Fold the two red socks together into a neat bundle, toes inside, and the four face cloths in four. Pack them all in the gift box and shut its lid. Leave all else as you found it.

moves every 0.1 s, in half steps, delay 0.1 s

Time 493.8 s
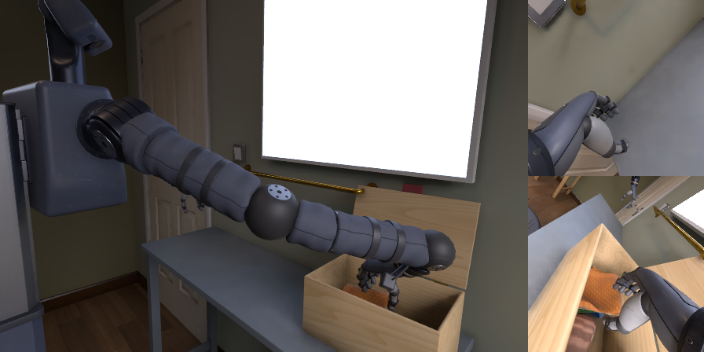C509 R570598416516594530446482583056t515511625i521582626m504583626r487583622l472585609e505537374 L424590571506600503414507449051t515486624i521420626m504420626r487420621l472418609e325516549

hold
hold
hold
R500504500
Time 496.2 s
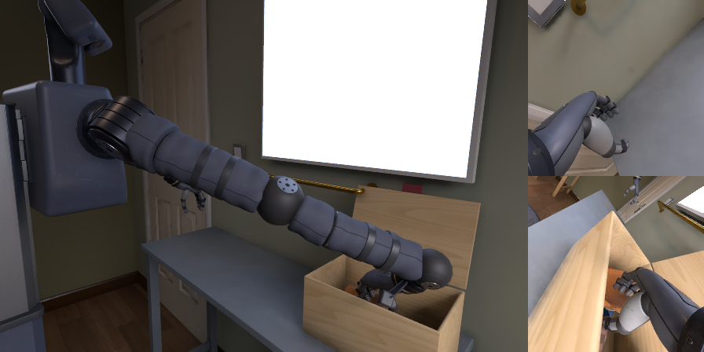C509 R570608416514595529447483583057t515511625i521583626m504583626r487583622l472585609e509535390 L424590571506600503414506449051t515486624i521420626m504420626r487420621l472418609e325516549

hold
R500500500500500500500
R502502501e496504493
R502502501501500498500e496510486
R501502498e491510483
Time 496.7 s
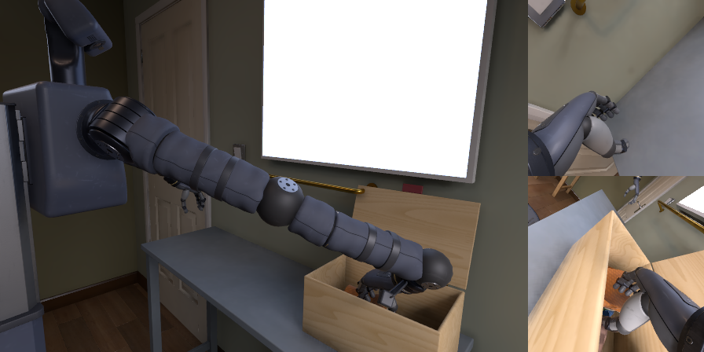C509 R570609417515595528447483583057t515511625i521583626m504583626r487583622l472585609e509536390 L424590571506600503414506449051t515486624i521420626m504420626r487420621l472418609e325516549

R501500498501502498500e492508479
R501502498501502498500
R498502499
hold
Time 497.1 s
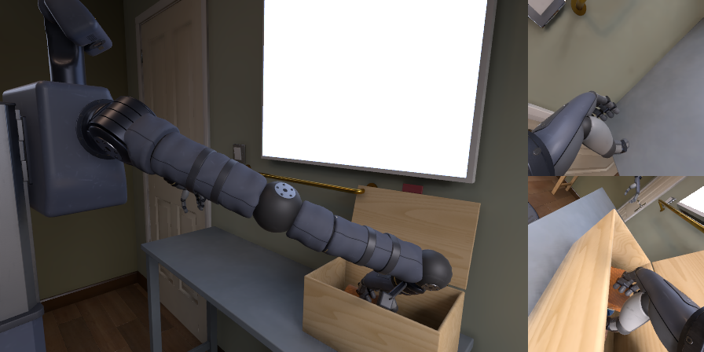C509 R571609416516594529447484583057t515511625i521583626m504583626r487583622l472585609e507538386 L424590571506600503414507449051t515486624i521420626m504420626r487420621l472418609e325516549

R499500502501502498500
Rm500499500
hold
R500500500501500498500t500501500r500498500l500497500
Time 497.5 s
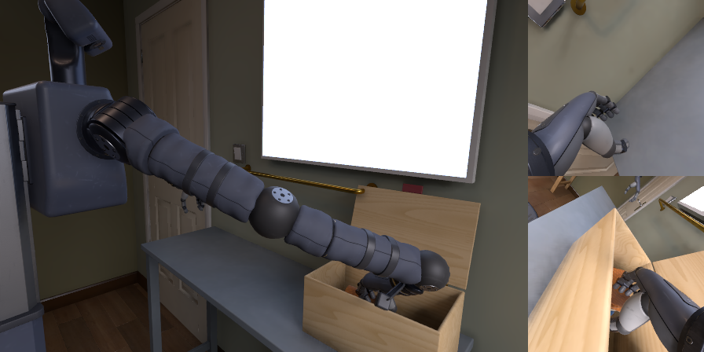C509 R570609417517594529448484584056t515511625i521583626m504583626r487583622l472585609e506539382 L424590571506600503414506449051t515486624i521420626m504420626r487420621l472418609e325516549

Ri500499500r500499500l500499500
R498502499i500500499r500498500l500498500
Ri500499500r500500499l500501500
hold
